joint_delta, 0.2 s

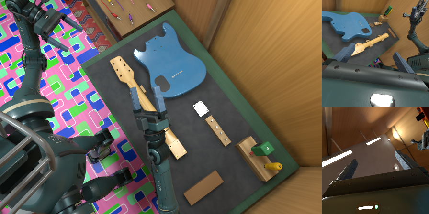R joints 72 35 -54 112 -47 4 78, 459 31 454, 24 86 44, -45 50 -74, 110. L joints 18 56 49 110 -64 109 0, 328 395 322, 51 -74 -44, -67 -66 34, 110. Torso joints 364. Base. Camera 400 -182 1128, 11 21 -97, 88 -48 0

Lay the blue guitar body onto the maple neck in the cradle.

R528511451496292635551500 B500500500
